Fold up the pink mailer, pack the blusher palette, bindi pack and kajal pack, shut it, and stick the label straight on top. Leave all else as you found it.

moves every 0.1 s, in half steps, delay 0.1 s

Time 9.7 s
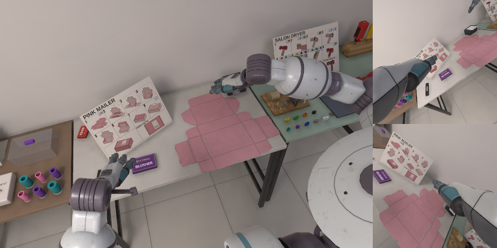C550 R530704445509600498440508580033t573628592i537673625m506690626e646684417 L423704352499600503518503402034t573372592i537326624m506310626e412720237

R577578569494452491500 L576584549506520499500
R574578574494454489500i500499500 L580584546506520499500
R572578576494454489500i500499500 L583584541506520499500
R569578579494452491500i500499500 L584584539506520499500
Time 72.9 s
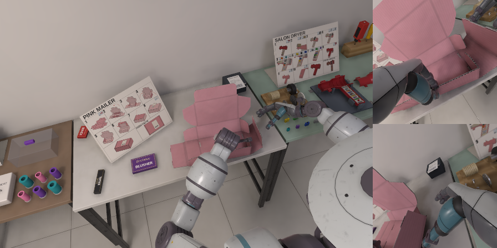C550 R574773475416547474487529595114t521491653i530625655m506625654e685744367 L515778429502599488526488404000t521453653i530437655m506434653e458760322

hold
hold
R499498506
R500498508e503494505
Re503494503
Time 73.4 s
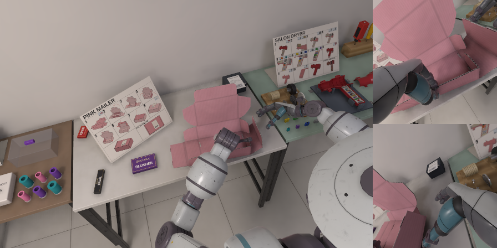C550 R574773475416547474487529595114t521491653i530625655m506625654e685744367 L515778429502599488527488404000t521453653i530437655m506434653e458760322

hold
R499498504
hold
R490502502498498502500
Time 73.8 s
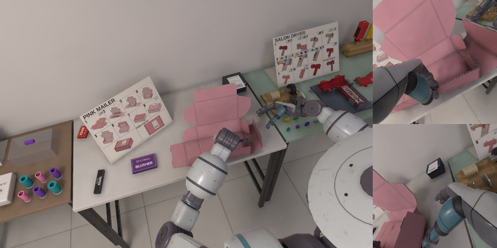C550 R574772476416547474487529595114t521491653i530625655m506625654e685743367 L515778429502599488526488404000t521453653i530437655m506434653e458760322

R469506501493494504500
R451512501489490505500
R443512502485486505500
R444512504483482508500
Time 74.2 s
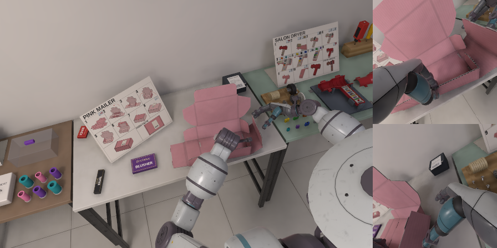C550 R567774475416543467481534592114t521491653i530625655m506625654e680745370 L515778429501599488527488404000t521453653i530437655m506434653e458760322

R442506509482474510500
R442506509480470513500
R441504509480468513500
R446502504482474512500
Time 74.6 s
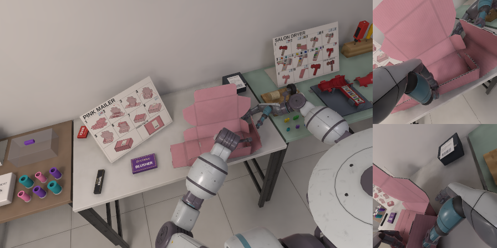C550 R556774475421529446461543581114t521491653i530625655m506625654e664748380 L515778429501599488527488404000t521453653i530437655m506434653e458760322

R459494491490488512500
R476494477496506509500t501500500
R489492468497520507500
R492492465499530506500
